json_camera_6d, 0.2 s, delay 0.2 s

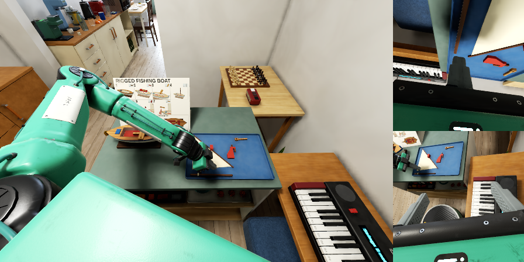R 531 127 221, -30 -8 95, 95 -7 30, 110. L 75 157 667, 59 55 59, 2 -74 67, 0. Base. Head 23 48. Camera 686, 0 -67 -74
{"right": {"position": [0.531, 0.127, 0.221], "rotation": [-0.040, -0.995, -0.091, 0.953, -0.066, 0.295], "gripper": 0.110}, "left": {"position": [0.075, 0.157, 0.667], "rotation": [-0.807, 0.385, 0.447, 0.016, -0.744, 0.668], "gripper": 0.000}, "base": [0.000, 0.000, 0.000], "head": [0.401, 0.837]}

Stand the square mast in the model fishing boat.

{"right": {"position": [0.531, 0.127, 0.221], "rotation": [-0.041, -0.995, -0.092, 0.953, -0.067, 0.295], "gripper": 0.110}, "left": {"position": [0.106, 0.185, 0.693], "rotation": [-0.807, 0.385, 0.447, 0.016, -0.743, 0.669], "gripper": 0.013}, "base": [0.000, 0.000, 0.000], "head": [0.401, 0.837]}
